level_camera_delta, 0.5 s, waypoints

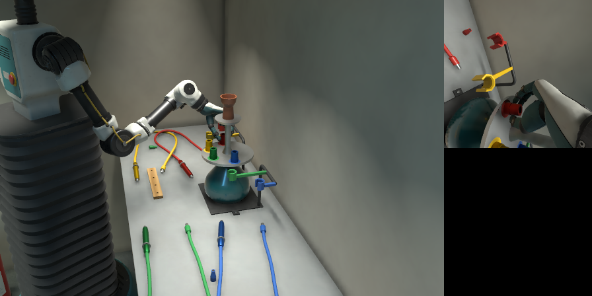R 12 702 1523, 31 84 -45, 82 0 57, 25, tips 14 26 124, 23 66 125, 6 67 125, -10 42 57, -22 41 52. Base. Camera 922, 0 44 90, 100 -1 0

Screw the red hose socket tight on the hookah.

R498499498500407501501t501500500i500501500m500500500r500498506l500498506 B500500500
